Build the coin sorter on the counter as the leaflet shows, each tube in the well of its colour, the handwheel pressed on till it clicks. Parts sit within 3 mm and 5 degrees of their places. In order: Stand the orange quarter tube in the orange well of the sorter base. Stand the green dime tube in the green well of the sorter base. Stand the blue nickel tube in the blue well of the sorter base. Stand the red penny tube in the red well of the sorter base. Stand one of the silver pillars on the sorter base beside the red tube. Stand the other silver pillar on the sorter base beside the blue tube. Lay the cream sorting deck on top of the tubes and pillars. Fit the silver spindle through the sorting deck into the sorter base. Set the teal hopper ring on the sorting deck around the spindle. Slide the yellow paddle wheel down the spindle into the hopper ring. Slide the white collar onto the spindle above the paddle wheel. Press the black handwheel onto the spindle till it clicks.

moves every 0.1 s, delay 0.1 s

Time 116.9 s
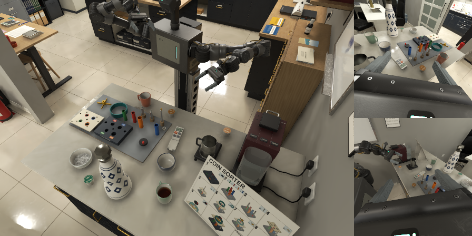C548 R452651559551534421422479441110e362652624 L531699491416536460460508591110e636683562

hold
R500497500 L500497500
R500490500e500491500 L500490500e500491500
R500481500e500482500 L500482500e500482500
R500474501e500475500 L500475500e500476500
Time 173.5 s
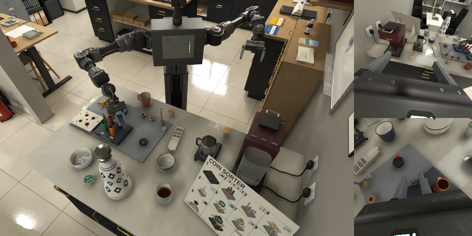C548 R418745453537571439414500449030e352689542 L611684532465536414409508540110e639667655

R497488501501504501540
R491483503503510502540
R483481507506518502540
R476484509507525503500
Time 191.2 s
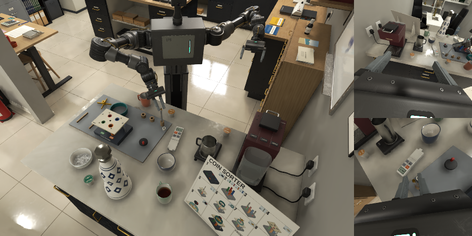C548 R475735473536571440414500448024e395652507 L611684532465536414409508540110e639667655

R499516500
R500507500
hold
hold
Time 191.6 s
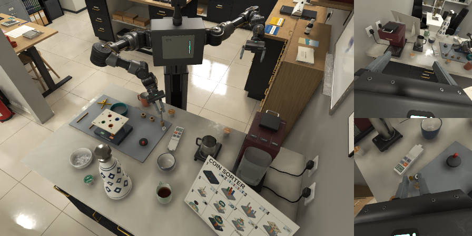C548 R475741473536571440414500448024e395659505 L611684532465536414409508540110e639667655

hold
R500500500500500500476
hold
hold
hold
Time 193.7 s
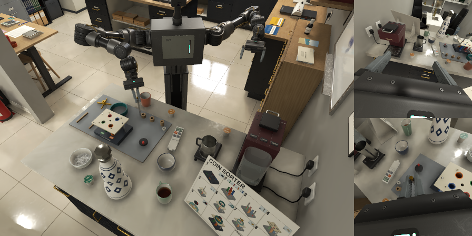C548 R440711466522571433405500469009e371642529 L611684532465536414409508540110e639667655

R445483489500511500500e474507529
R445484489499511500500e477509527
R444487489499511501500e480510524
R445493489500511501500e481512522
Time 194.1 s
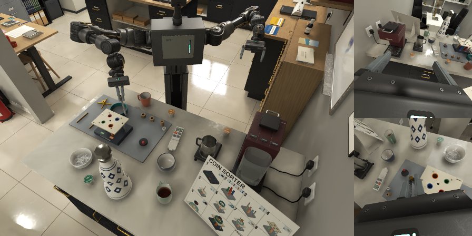C548 R418704462512571430401500484009e360645541 L610684532465536414409508540110e639667655

R449499490500510500500
R459509492500508500500e486522511
R470517495500506500500e489524505
R484518497e494517501
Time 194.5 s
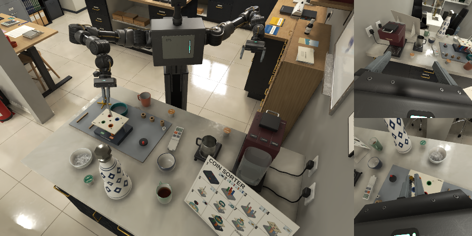C548 R400705459503571430400500496009e353651548 L611684532465536414409508540110e639667655

R495513499
R500507500
hold
hold
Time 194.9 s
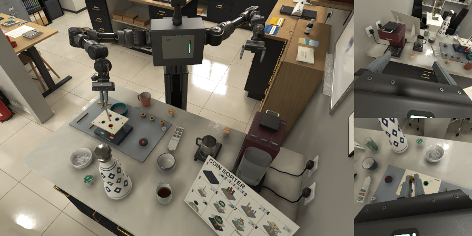C548 R397710458502571430400500498009e352656549 L611684532465536414409508540110e639667655

hold
hold
R500501500
R501503501
R501505501
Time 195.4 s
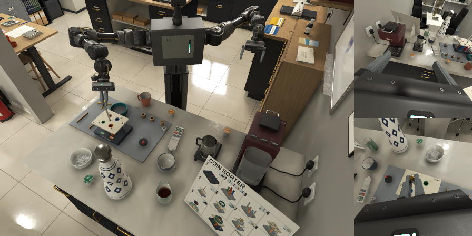C548 R397710458502571430400500498009e352656549 L610684532465536414409508540110e639667655

R500505501
R499505500
R500505500
R500504500
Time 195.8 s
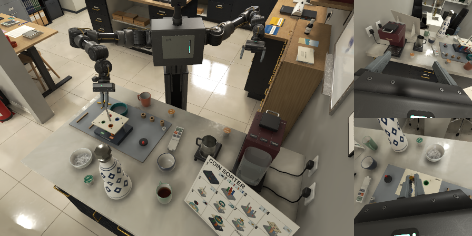C548 R397712458502571430400500498009e351657549 L611684532465536414409508540110e639667655

R501504501
R500504501
R500504500
hold
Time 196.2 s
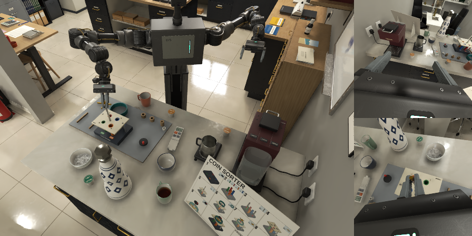C548 R397714458502571430400500498009e351658548 L611684532465536414409508540110e639667655

hold
hold
R500500501
R500505500
R500513500
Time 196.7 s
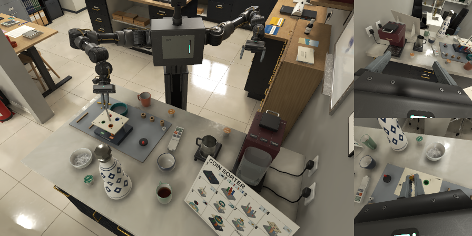C548 R397715458502571430400500498009e351658548 L611684532465536414409508540110e639667655

R500521500
R500526500
R500528500
R500526501
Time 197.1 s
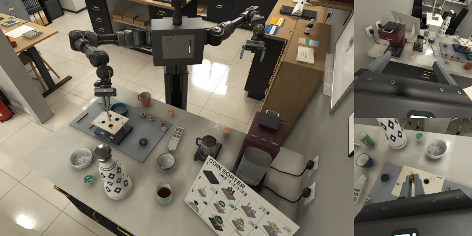C548 R397722458502571430400500498009e351662547 L611684532465536414409508540110e639667655

R500521501
R500516501
R500512500
R500510500
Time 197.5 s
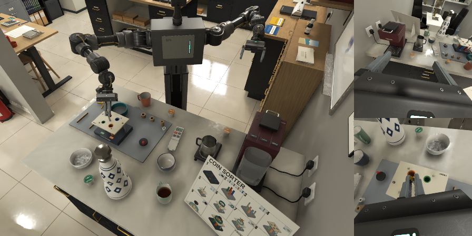C548 R397731458502571430400500498009e350666547 L611684532465536414409508540110e639667655

R500510500
R500511501
R500510500499500500500
R500507500
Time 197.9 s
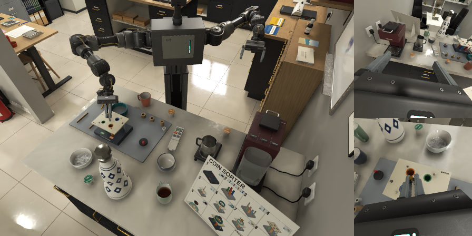C548 R397735458502571430400500498009e350668546 L611684532465536414409508540110e639667655

R500503500
hold
hold
hold
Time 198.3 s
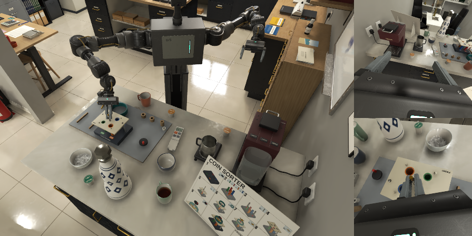C548 R397737458502571429400500498009e350669546 L611684532465536414409508540110e639667655

R500500500500500500515
hold
hold
hold
hold
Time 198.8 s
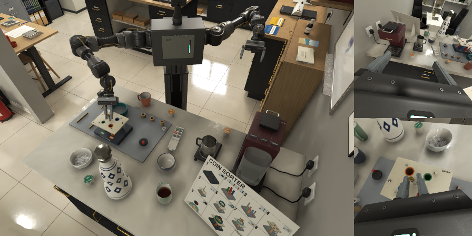C548 R397737458502571429400500498024e350669546 L611684532465536414409508540110e639667655

hold
hold
hold
hold
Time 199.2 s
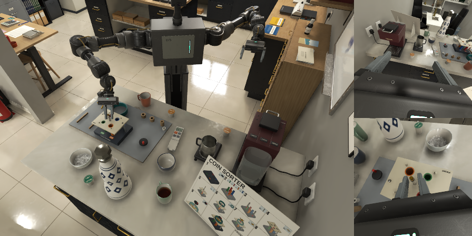C548 R397738458502571429400500498024e350669546 L611684532465536414409508540110e639667655

R500493500
R500484500
R500472502
R498465506500499500500
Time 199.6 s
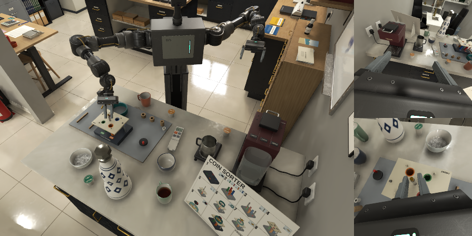C548 R397735458502571429400500498024e350668547 L610684532465536414409508540110e639667655

R495470517500498500500
R491482529500497500500
R487499540500496500500
R484512546500495500500
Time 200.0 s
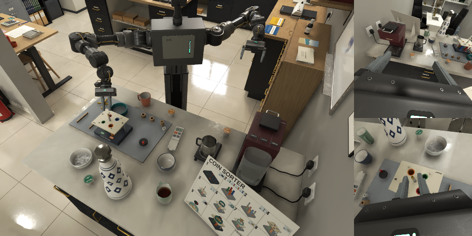C548 R396724464504571429400500495024e347667554 L611684532465536414409508540110e639667655

R484524548500494500500
R485529546500494500500
R487534542500495500500
R489536538500496500500e498537555
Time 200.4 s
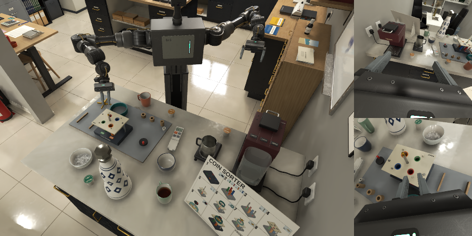C548 R389731483509570430401500488024e340681576 L610684532465536414409508540110e639667655

R490540534501496500500e502535550
R491542529500496500500
R493540521e504515534
R496534513500499500500e502500517
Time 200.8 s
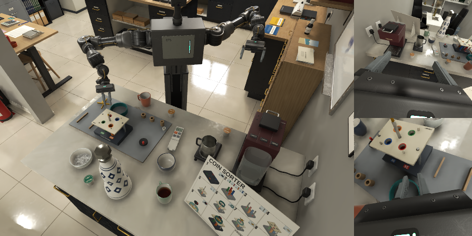C548 R385747497513571430402500482024e341694596 L611684532465536414409508540110e639668655

R498524506e500493504
R499516502e499494500
R499508500
hold
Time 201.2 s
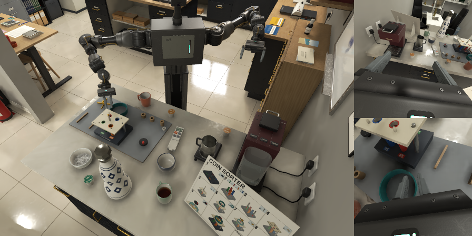C548 R384757500513571431402500481024e341693600 L611684532465536414409508540110e639667655

hold
hold
hold
R500504500
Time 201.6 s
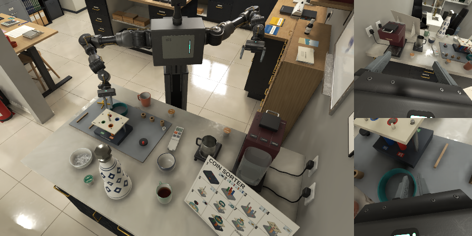C548 R384758500513571431402500481024e341693600 L610684532465536414409508540110e639667655

R499510501e499497498
R499516502e498492494
R499518501e498490489
R500515500e497490490
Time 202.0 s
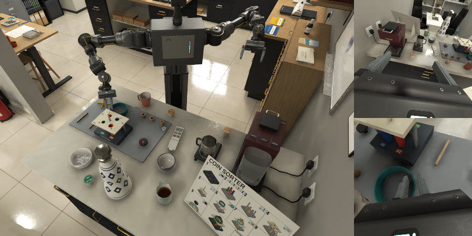C548 R384763501513571431402500481024e341692599 L611684532465536414409508540110e639667655

R500510500e499495492
R500504500e499497497
hold
hold
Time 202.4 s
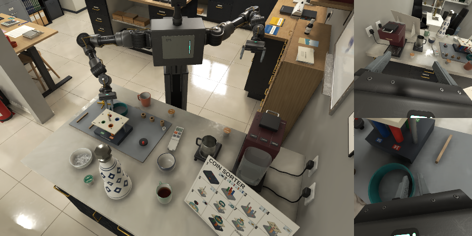C548 R384766500513571431402500481024e340689596 L611684532465536414409508540110e639667655

hold
hold
R500500500500500500476
hold
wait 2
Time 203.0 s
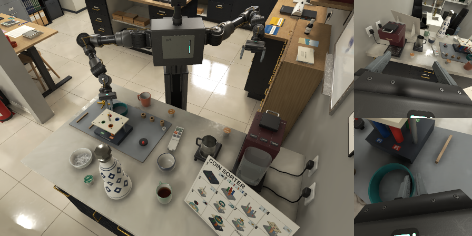C548 R384766500513571431402500481010e340689596 L611684532465536414409508540110e639667655

hold
hold
R500496500
R500487500e499495505
R501473500e500493508
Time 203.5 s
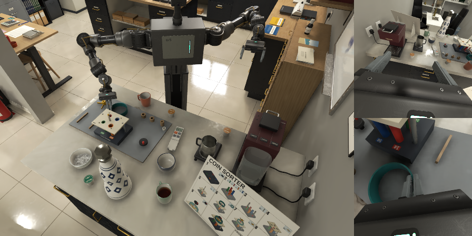C548 R384766500513571431402500481005e340689596 L611684532465536414409508540110e639667655

R501457500e501495512
R501446499
R500441497
R500441492500502500500
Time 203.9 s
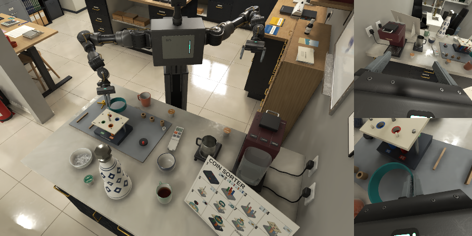C548 R384750500513570430402500481005e340687600 L610684532465536414409508540110e639667655

R499443483500505500500
R499447472501507500500
R500454461501509500500
R500461452500512500500
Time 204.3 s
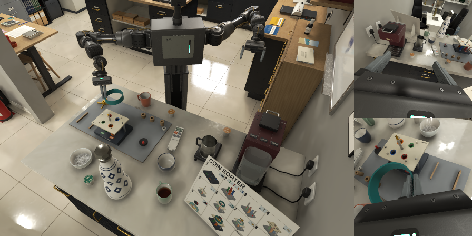C548 R383728495510571430401500486005e339683592 L610684532465536413409508540110e639667655

R500471446500514500500
R499482443500514500500
R499493442500514501500e518483436
R499507451499512501500e517490449
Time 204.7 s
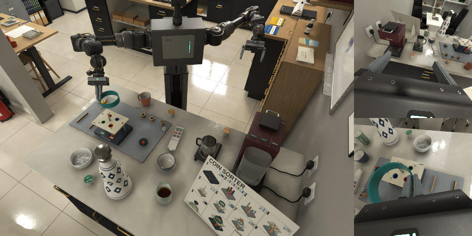C548 R383716475498571430400500503005e342676566 L611684532465536413409508540110e639667655

R500519466499509501500e512496469
R500531483499505500500e505507486
R499535494
R499534500
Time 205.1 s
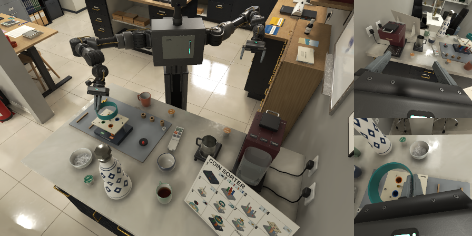C548 R383722460489571430401500515005e347674552 L611684531465537414409508540110e639667655

R500525501
R501515500
hold
R500501500
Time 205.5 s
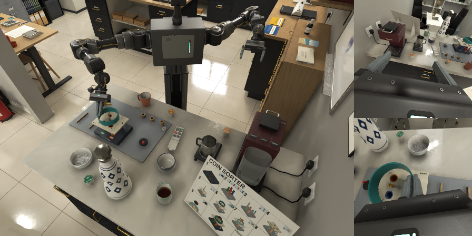C548 R383733460489570430401500516005e347678552 L610684532465536414409508540110e639667655

hold
hold
hold
R500502501
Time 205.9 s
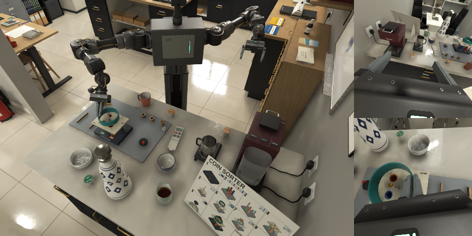C548 R383733460489570430401500516005e347678552 L611684532465536414409508540110e639667655

R500504502501500501500
R500505502
R501505501500500501500
R500505500
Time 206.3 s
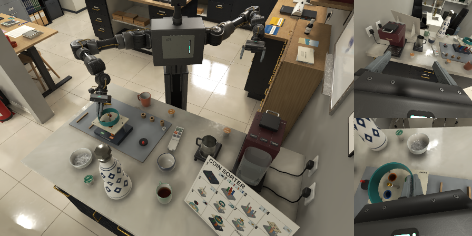C548 R383734461488571430401499516005e347678552 L611684532465536414409508540110e639667655

R500505500
R500504500
R500505501
R500505501
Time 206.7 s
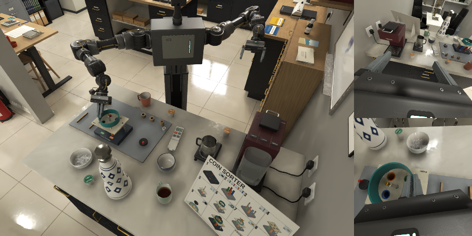C548 R383736460488571430401498516005e347679552 L611684532465536414409508540110e639667655

R500505500
R500504500
hold
hold
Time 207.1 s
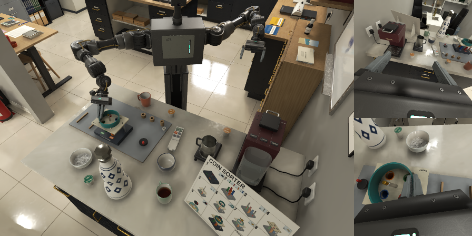C548 R383738461488571430401498516005e347680552 L611684532465536414409508540110e639667655

hold
R500500500500500500517
hold
hold
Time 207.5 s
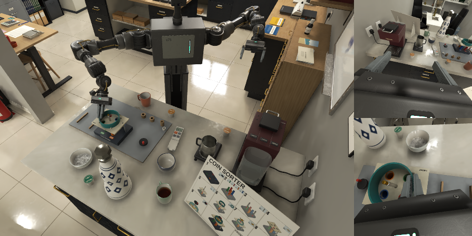C548 R383739461488571430401498516013e347680552 L611684532465536414409508540110e639667655

hold
R500500500
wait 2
R500492501500500500516
R499482503
R497472512499499500500
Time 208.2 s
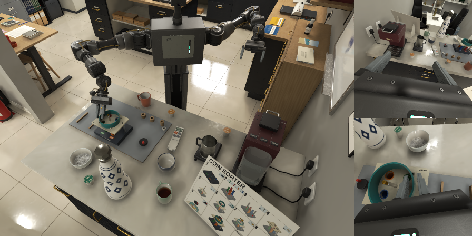C548 R383738461488571430401498516022e347680552 L611684532465536414409508540110e639667655

R494469524499498500500
R491477539499497500500
R487490550498496500500
R485505556498495500500
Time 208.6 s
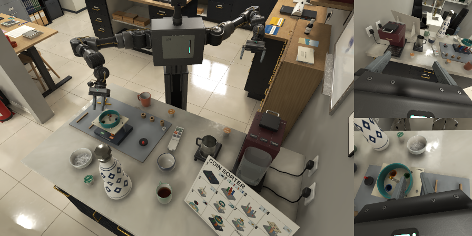C548 R381727469490570429401499513038e343677561 L611684531465536414409508540110e639667655

R485514555498495500500e489513576
R486521553498495499500e497515579
R488525552498496499500e504516579
R488528551498496500500e510515579
